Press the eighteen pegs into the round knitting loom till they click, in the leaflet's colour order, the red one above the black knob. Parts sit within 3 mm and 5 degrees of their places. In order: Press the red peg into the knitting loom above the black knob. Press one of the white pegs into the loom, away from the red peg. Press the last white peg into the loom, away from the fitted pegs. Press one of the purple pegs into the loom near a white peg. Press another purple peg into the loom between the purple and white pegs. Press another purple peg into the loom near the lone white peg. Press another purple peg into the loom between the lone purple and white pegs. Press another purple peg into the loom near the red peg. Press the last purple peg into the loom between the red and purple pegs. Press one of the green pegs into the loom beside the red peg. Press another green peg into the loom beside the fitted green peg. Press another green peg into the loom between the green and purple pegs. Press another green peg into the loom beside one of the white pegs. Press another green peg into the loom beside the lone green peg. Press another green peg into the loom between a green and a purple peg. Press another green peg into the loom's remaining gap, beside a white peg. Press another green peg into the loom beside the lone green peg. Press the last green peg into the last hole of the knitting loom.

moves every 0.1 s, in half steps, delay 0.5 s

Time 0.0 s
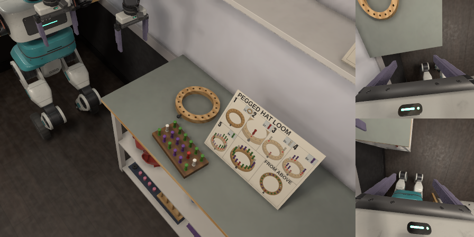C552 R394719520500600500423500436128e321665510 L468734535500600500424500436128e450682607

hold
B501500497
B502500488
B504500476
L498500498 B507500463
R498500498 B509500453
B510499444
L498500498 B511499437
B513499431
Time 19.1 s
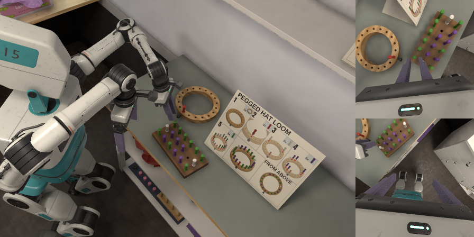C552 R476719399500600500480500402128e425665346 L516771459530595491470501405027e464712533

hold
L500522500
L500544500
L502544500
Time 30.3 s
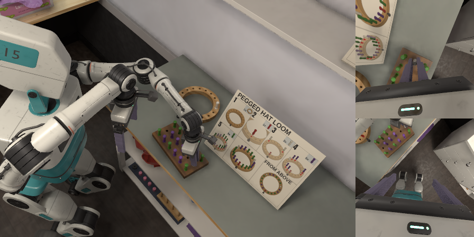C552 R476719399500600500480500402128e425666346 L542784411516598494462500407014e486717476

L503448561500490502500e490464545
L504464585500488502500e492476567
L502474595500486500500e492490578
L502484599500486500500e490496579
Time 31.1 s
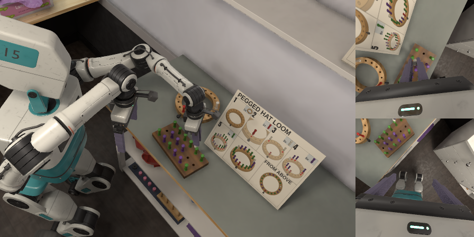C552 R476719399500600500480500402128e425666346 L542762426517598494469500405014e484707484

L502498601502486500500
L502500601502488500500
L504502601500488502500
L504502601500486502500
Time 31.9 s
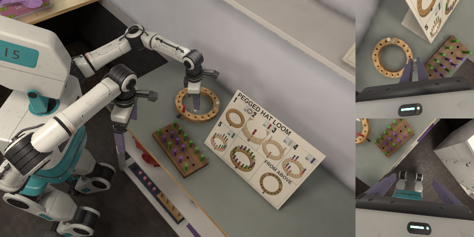C552 R476719399500600500480500402128e425666346 L544760471517598498488500401014e475708517

L504512599502486500500
L503512593502488500500
L502514583502490500500
L502516563502492498500
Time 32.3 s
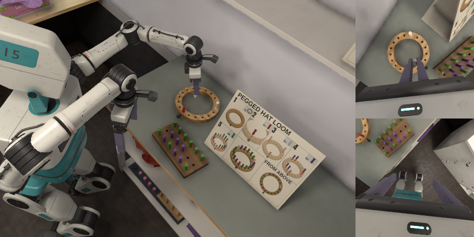C552 R476719399500600500480500402128e425665346 L544761494517599499498499400014e469710527

L503514543500494498500
L502508520
hold
L500500500
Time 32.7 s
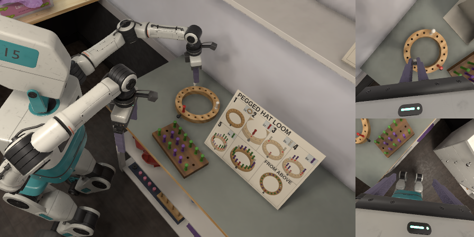C552 R476719399500600500480500402128e425666346 L545764515517599501508500400014e464714534

hold
L500504500
L500528500502500500500e500500502
L500550500504500500500
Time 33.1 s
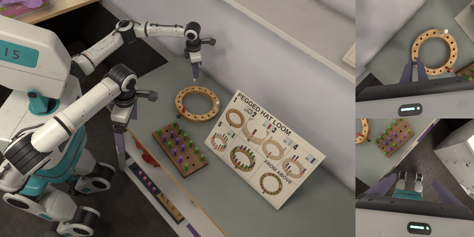C552 R476719399500600500480500402128e425666346 L545766523517598502511500401014e462716536

L500552500
L500546500
L500532500
L500524500
L500520500
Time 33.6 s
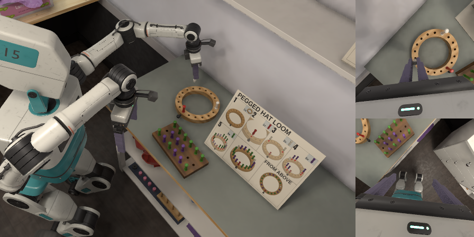C552 R476719399500600500480500402128e425666346 L545769523517598503512501401014e461716537

L498522502
L498526502
L498526504
L498524504
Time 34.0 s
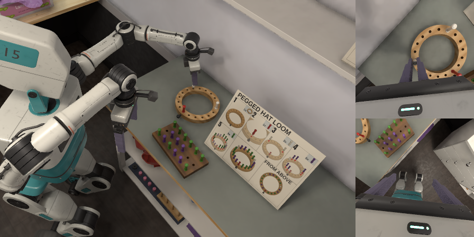C552 R476719399500600500480500402128e425665346 L545779523517598504511502401014e461719538

hold
L498516502
hold
L498514502
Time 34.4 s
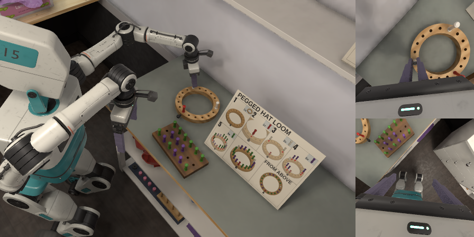C552 R476719399500600500480500402128e425665346 L545782523518598504511501401014e460720539

L500506502
L500496500
L500494500
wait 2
L500496500
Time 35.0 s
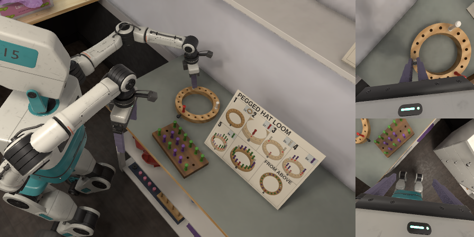C552 R476719399500600500480500402128e425666346 L545783523518598503511501401014e460721539

L500498500
L500502500
L500506500500500500510
L500504500500500500508
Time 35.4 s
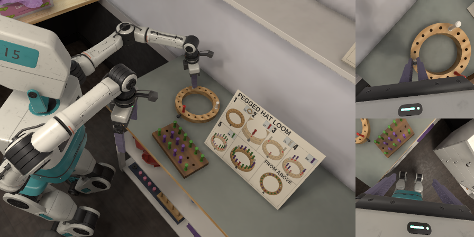C552 R476719399500600500480500402128e425666346 L545782523517598504511502401014e461721538

hold
hold
hold
hold
hold
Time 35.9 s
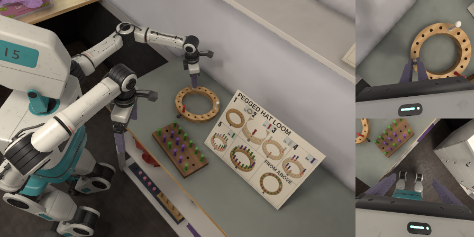C552 R476719399500600500480500402128e425665346 L545783523517598504511502401014e461721538

hold
L500476500
L499450496
L489436472500510500500e503474494
L481438445500518500505e499472496
L473452422500522500500
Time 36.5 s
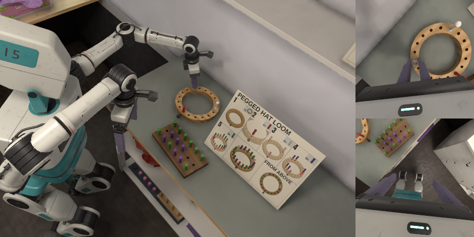C552 R476719399500600500480500402128e425665346 L545783523517598504511502401022e461721538

L467470405500524502500
L466484399500526502500
L464492397498526500500
L462500397498526500500e512488485
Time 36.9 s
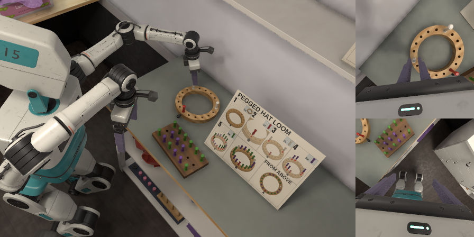C552 R476719399500600500480500402128e425665346 L544774521517598503508501400022e461718538

L464504397498526502500e517488480
L464506397498526502500e521490474
L464510397498526502500e524492471
L464514399498524502500e526492467
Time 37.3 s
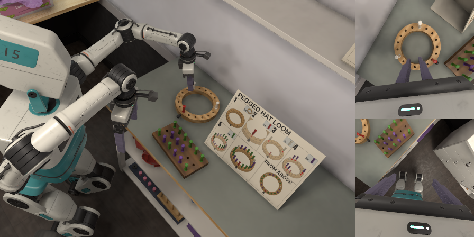C552 R476719399500600500480500402128e425665346 L538766501517598500490502401027e461715536

L464518401498524502500e529494463
L467522407498524500500e529498461
L470524416498522500500e527500463
L478522437498516500500
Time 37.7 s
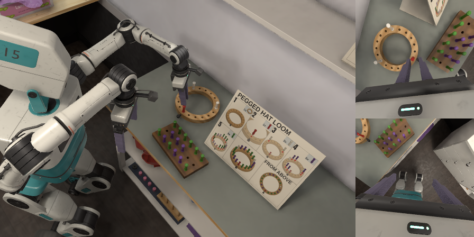C552 R476719399500600500480500402128e425666346 L530767478517598496470501405027e465712532

L485518458498512502500
L493510479
hold
hold
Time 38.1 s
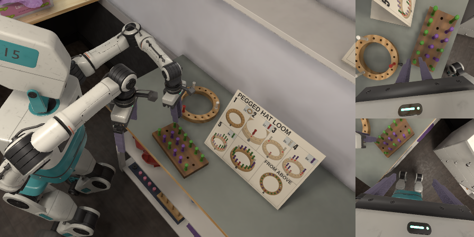C552 R476719399500600500480500402128e425666346 L522771456516599493453501412027e471711524

hold
L500522500
L500542500
L502544500
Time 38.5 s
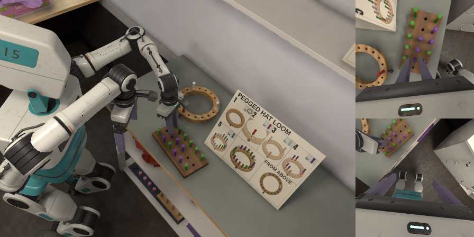C552 R476719399500600500480500402128e425665346 L518774445514599490445500417027e475712519

L500534500
L500518500
hold
hold
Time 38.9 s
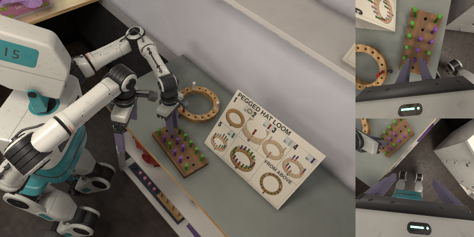C552 R476719399500600500480500402128e425665346 L518776445514599490445499416027e475712519

L500500500500500500473
hold
hold
hold
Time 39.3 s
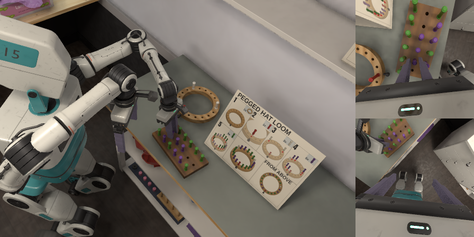C552 R476719399500600500480500402128e425665346 L518784445514599490445499416027e475716519

hold
hold
hold
hold
L500484500
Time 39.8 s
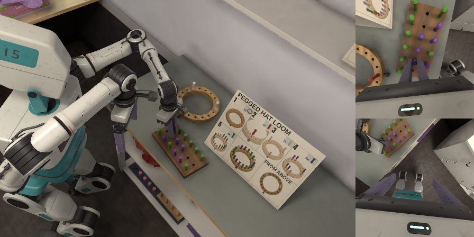C552 R476719399500600500480500402128e425665346 L518784446514599490445499416015e475716520

L500462500
L500436500e495468493
L504420502
L522422517502496500500
L544436534502490500500
L563458546500488500500
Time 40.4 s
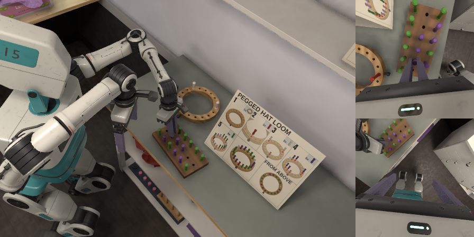C552 R476719399500600500480500402128e425665346 L518781446514599490445499416014e475715520

L576474556500486498500
L583488563500486498500
L585498563500486498500e508500487
L585506563502486498500e511500479
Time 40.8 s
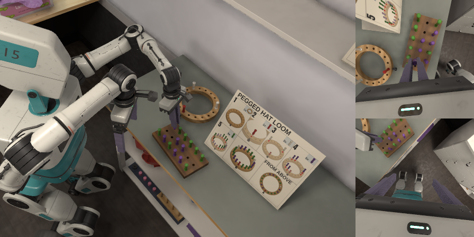C552 R476719399500600500480500402128e425666346 L522765448514599491447500415014e474709518

L583510561502488498500
L578518558502488498500
L570522551500488496500
L554524537500490496500
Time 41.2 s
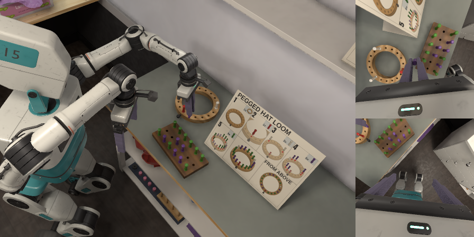C552 R476719399500600500480500402128e425666346 L538760461515599492456499410014e475708517

L535522524502494498500
L517514512
hold
hold
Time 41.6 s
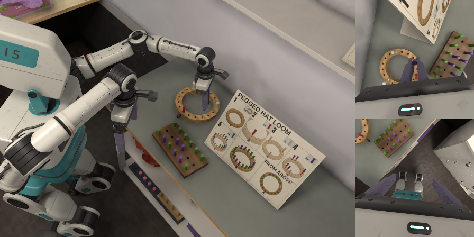C552 R476719399500600500480500402128e425665346 L556763474515599493465499406014e479710510

hold
L502526500
L502552500
L502556502
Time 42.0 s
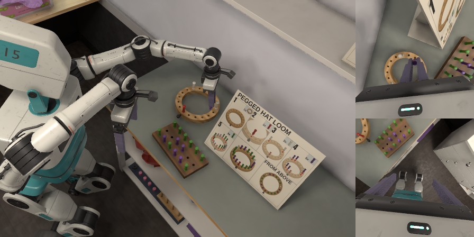C552 R476719399500600500480500402128e425665346 L562766478516599495468500405014e481713505

L500544500500500498500
L500532500e497504510
L500524500e500502504
L500518500
